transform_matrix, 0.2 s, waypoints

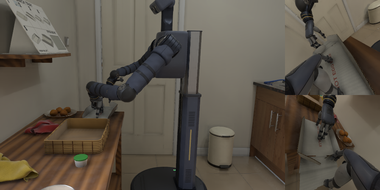R 452 -223 40, 0 0 -100, 73 68 0, 67, tips 15 4 125, 24 83 125, 6 90 125, -10 40 66, -21 39 60. L 469 -10 14, 1 -3 -100, 9 100 -3, 96, tips 15 11 123, 24 -105 124, 7 -106 125, -10 -40 67, -21 -39 60. Base. Camera 279 1444 430, -6 -98 -20, -100 6 1
right matrix: -0.681 0.732 0.003 0.452 0.732 0.681 0.001 -0.223 -0.001 0.003 -1.000 0.040; gripper: 0.067; thumb: 0.015 0.004 0.125; index: 0.024 0.083 0.125; middle: 0.006 0.090 0.125; ring: -0.010 0.040 0.066; little: -0.021 0.039 0.060
left matrix: -0.996 0.085 0.011 0.469 0.085 0.996 -0.032 -0.010 -0.014 -0.031 -0.999 0.014; gripper: 0.096; thumb: 0.015 0.011 0.123; index: 0.024 -0.105 0.124; middle: 0.007 -0.106 0.125; ring: -0.010 -0.040 0.067; little: -0.021 -0.039 0.060
base: 0.000 0.000 0.000

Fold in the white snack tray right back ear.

right matrix: -0.767 0.641 0.001 0.456 0.641 0.767 -0.001 -0.200 -0.001 0.000 -1.000 0.041; thumb: 0.015 0.004 0.124; index: 0.025 0.084 0.125; middle: 0.006 0.089 0.126; little: -0.020 0.039 0.060
left matrix: -0.996 0.090 -0.003 0.466 0.090 0.996 -0.008 -0.008 0.002 -0.008 -1.000 0.004; gripper: 0.087; thumb: 0.016 0.006 0.124; index: 0.023 -0.106 0.124; middle: 0.008 -0.097 0.128; ring: -0.010 -0.040 0.066; little: -0.022 -0.039 0.061
base: 0.000 0.000 0.001
